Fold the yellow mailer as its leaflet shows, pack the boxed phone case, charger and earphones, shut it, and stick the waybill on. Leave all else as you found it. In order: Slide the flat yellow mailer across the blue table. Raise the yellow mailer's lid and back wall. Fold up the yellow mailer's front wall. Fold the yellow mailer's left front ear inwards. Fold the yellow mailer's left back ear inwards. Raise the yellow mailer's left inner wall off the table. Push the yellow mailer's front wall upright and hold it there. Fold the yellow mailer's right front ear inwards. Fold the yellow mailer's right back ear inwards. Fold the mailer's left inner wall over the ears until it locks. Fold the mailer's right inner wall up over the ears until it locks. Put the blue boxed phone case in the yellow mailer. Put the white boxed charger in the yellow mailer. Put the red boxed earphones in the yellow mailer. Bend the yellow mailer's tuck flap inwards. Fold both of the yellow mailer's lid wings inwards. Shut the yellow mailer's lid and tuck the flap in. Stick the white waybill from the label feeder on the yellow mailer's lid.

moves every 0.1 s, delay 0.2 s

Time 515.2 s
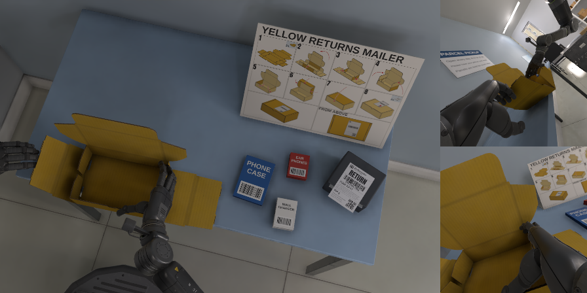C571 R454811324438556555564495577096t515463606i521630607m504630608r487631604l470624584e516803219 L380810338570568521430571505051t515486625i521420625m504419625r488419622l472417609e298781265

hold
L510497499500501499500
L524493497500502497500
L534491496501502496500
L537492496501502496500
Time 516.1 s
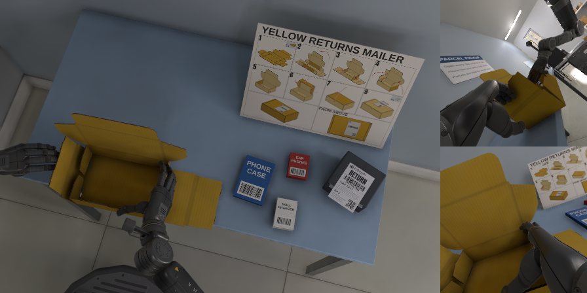C571 R454811324438556555564495577096t515464606i521630607m504630608r487631604l470624584e516803219 L398806336576562519435576509051t515486625i521420625m504419625r488419622l472417609e304787268

Rr507490506 L525502496502503509500
L522500497502502513500i500498501
L521499498504500515500i501496501
L520501500505498516500i501496501
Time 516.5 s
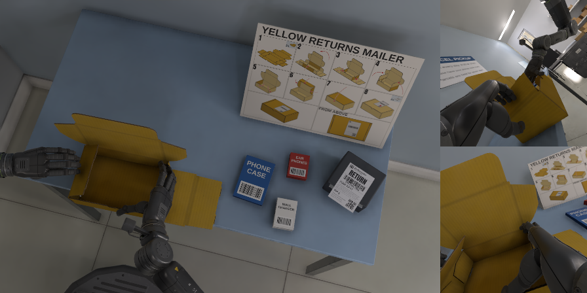C571 R453811324438556555564495577096t515464606i521630607m504631608r487631604l470624584e516803219 L409807333571568517430570514050t515486625i520423625m504419625r488419622l472417609e308788273

L515503501506498516500
L510504503507498516500
Rr507489506 L507505504507498517500
L506505504506499517500e504482521
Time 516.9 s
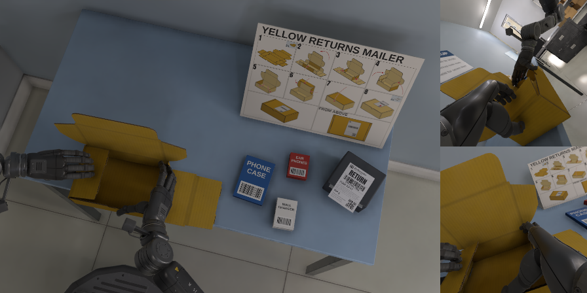C571 R453811324438556555564495577096t515464606i521630607m504630609r487631604l470624584e516803219 L415808333554581524416551518052t515486625i521418626m504419625r488419622l472417609e308781282

L506506505506499518500
Rm487505495 L506507505506499518500i500501500
L507509507507499518500i500502499
L506513510508499518500
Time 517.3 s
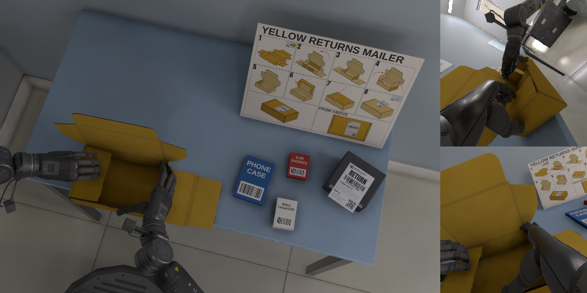C571 R453811324438556555564495577096t515464606i521630607m504630609r487631604l470624584e516803219 L417811335532589534406526520053t515486625i521417626m504419625r488419622l472417609e310774291

L505512509506499513500i500502499
L502506505503499506500i500503500
hold
Rr507489507 L500501502
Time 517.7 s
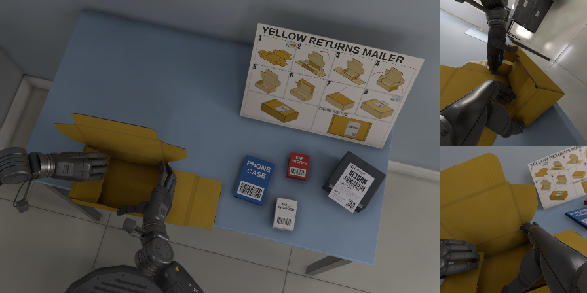C571 R454811324438556555564495577096t515464606i521630607m504630608r487631604l470624584e516803219 L418815338513590542402504520052t515486625i521419625m504419625r488419622l472417609e317774297

Rm486506495 Li500502500r500501500l500501500
L500503501496500504500t500495499i500501500m500505500r500505500l500505500
L499506501490500509500i499500500l500505500
L499509501486500512500t500495500r500505500l500505500
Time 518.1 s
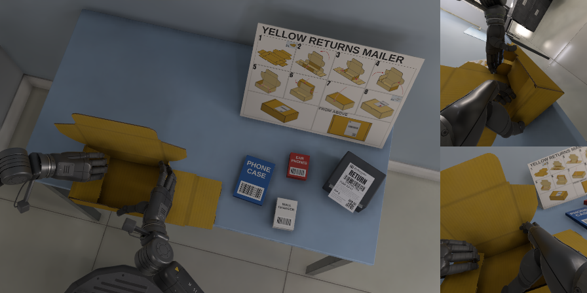C571 R454811324438556555564495577096t515464606i521630607m504630608r487631604l470624584e516803219 L418815338512590542402504520052t515486625i521418625m504420625r488420622l472418609e317775297

L499510499485500512500t500497500m500499500r500506500l500505500
Rr507488506 L498509498486499512500t500497500r500506500l500505500
L498508498487498511500t500497500r500506500l500505500
L498508499490498509500t500497500i501500500r500503500l500505500
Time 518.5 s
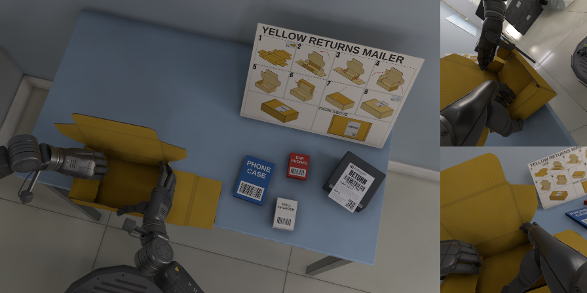C571 R454811324438556555564495577096t515464606i521630607m504630608r487631604l470624584e516803219 L417819337499596527402493520045t515481624i520418625m504423625r488426622l472424609e324773302

Rm486507495 L497507500494499506500t500497500r500501500l500505500
L496505501t500497500l500505500
L496505501499500499500t500497500r500499500l500505500
L496504502499500498500t500497500l500505500
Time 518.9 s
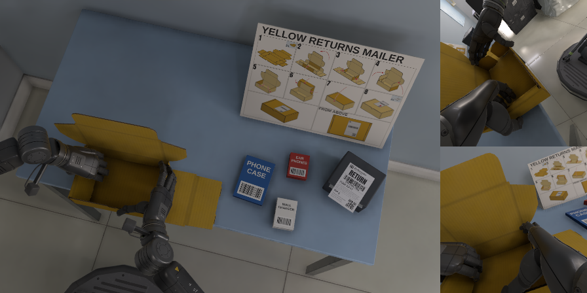C571 R454811324438556555564495577096t515464606i521630607m504630608r487631604l470624584e516803219 L415822335485598512403483520042t515477624i521418625m504422625r487429622l472431609e329772306

L497502502499500498500t500497500l500505500
L498502502500500498500t500497500l500505500
Rt493503502 L498501502500499498500t500497500l501500500
L498501502499499498500t499497500
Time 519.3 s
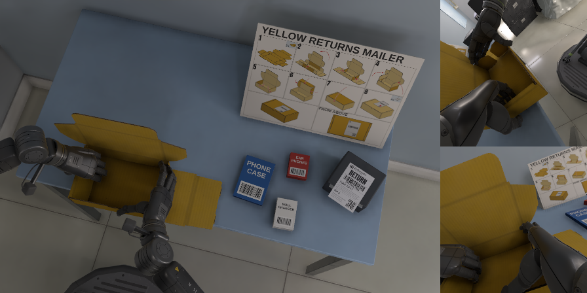C571 R454811324438556555564495577096t515464606i521630607m504630609r487631604l470624584e516803219 L414823335488599511403486520039t516474624i521418625m504422625r487428622l472436609e328773305

Rm485507494 L498501502499499498500t499497500
L498501502499500498500t500497500
L498501502499500498500t500497500
L499501502500499498500
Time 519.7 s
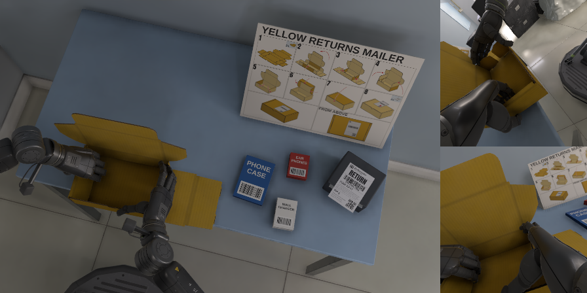C571 R454811324438556555564495577096t515464606i521630607m504630609r487631604l470624584e516803219 L413823336491599511403489520036t515471624i521418625m504422625r487427622l472434610e326773304

L499501502500499499500t500498500
Lt500498500l500501500
Lt500497500
hold
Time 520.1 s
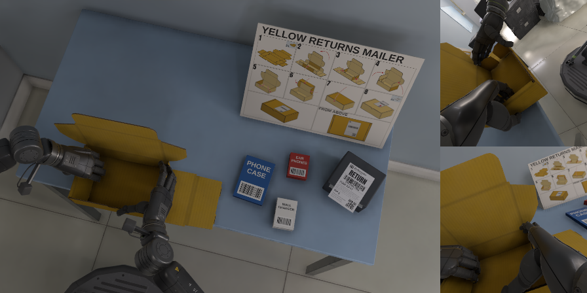C571 R454811324438556555564495577096t515464606i521630607m504630609r487631604l470624584e516803219 L413823336494599511402492520033t515468624i521418625m504422625r487427622l472434610e325774303

Lt500501500i500501500r500499499l500491500
Rr508489506 Lt501486495i499509500m500504500l500490500
Rm485507493 Lt503473488i499517498m500508498
Lt504466482i499521496m500511497r501506499
Lt504468483i500518496m501511497l500500499
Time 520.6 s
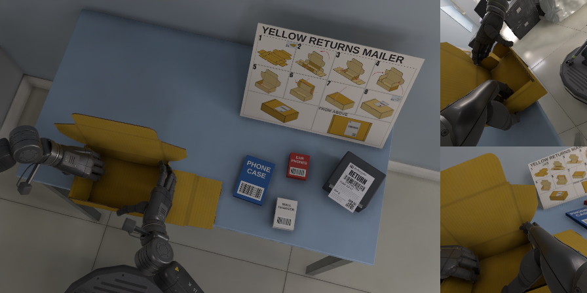C571 R454811324438556555564495577096t515464606i521630607m504630608r487631604l470624584e516803219 L413823336493599510402491520027t515464623i521422625m504422625r487425621l472425610e325774303

Lt504469484i500518496m501511498
Lr500506499l500501500
Rm485507494 Lt504472486i499514497m500508499r500505499l500503500
Rr508487507 Li499512497m500507499r500505499
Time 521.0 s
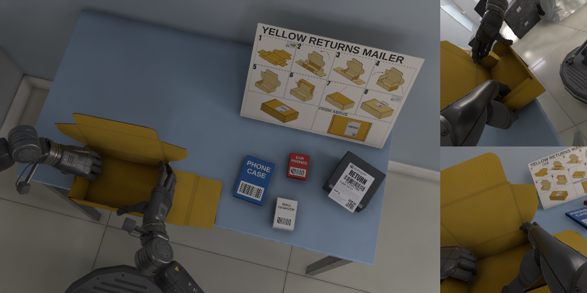C571 R454811324438556555564495577096t515464606i521630607m504631608r487632604l470624584e516803219 L412824336493599510402491520013t515457621i521430624m504429624r488430621l472424609e325774303

Rt493503501m485506495 Lt504475487i499511497m500506498r500502500
Li500511497m500506498r500502500l500502500
L505497499499501497500t504475487i500512497m500506498r500502500l500502500
Rm485505496 L504497499498501491500r500503500l500502500
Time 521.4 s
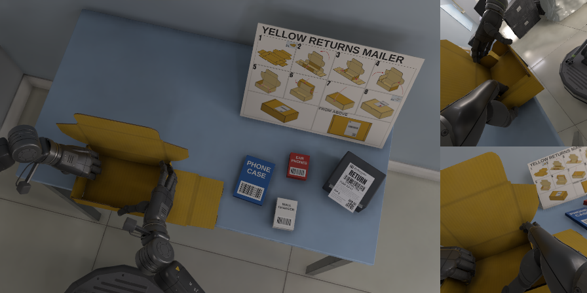C571 R454811324438556555564495577096t514464606i521630607m504632607r487632603l470624584e516803219 L412824336493599510402491519004t515453621i520434624m504433623r488433620l473427609e325774303

Rt495503502r508486508 L502497499497500486500t505474486m500507498l500502500
L501497499497500484500i500513496r500504499l500502500
Rm485504496r508485508 L501497499497500484500m500508498r500505499l500502500
L501496500497500484500l500502500
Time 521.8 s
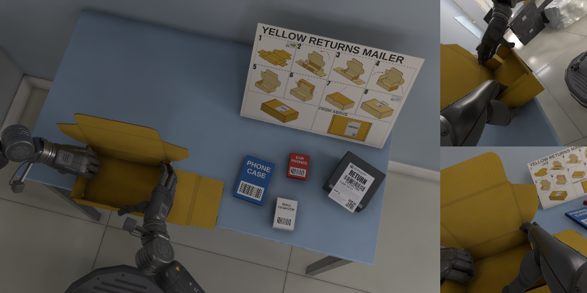C571 R454811324438557555564495577096t514464606i521630607m504632608r487632604l470624584e516803219 L411824336506600507402504520004t515452621i521434624m504433624r488433621l473429609e322775300

L502496500498500486500m500508497l500502500
Rt496503502m485504496 L502496501499500491500r501506498
Rr508485508 Lt505473485
Rm485503496
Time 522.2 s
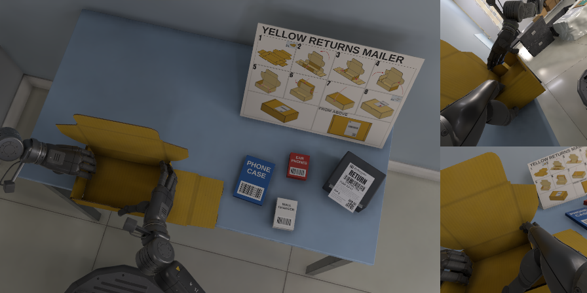C571 R454811324438556555564495577096t514464606i521630607m504631608r487632604l470624584e516803219 L412824336523597504405522520004t515453622i521435624m504434625r487434621l473430609e318779295

Li499511496
Rr508485508 L502496500502498497500t503477489i499508498m500504498
Rt496503502 L502497499509498498500t502484493i499504499m500502499r500503499l500502500
L502497497515497500500t501488495i499502499m500501499l500501500e486495492
Rr508484508 L502498496517497501500t501491496i500500499m500500499r500502499
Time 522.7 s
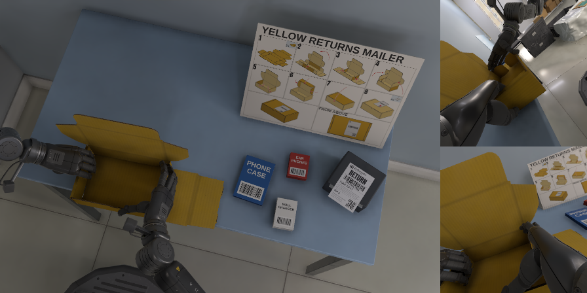C571 R454811324438556555564495577096t515464606i521630607m504631608r487631604l470624584e516803219 L412823336525597505405524520004t516454622i521435624m504435624r488434621l473430609e318779294

L502498496518498501500t501493498i500499500
L502499496518498501500t500494498i500498501
L502500496518498501500m500500501r500502499
L502501496518498502500t500490497i500501500m500501501r499500500
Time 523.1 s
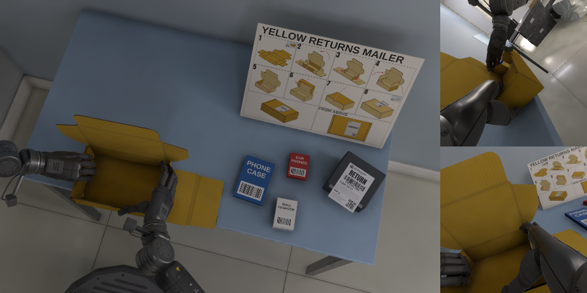C571 R454811324439556555564495577096t515464606i521630607m504630608r487631604l470624584e516803219 L412823336523593528404517522007t516456623i521434624m504434624r488434621l472431609e313777291

L502501497518498502500
Rt496503502r509485508 L502501497518498502500
R499508501499500502500 L502501497518498502500t500491497
L502501497518498502500r501501500
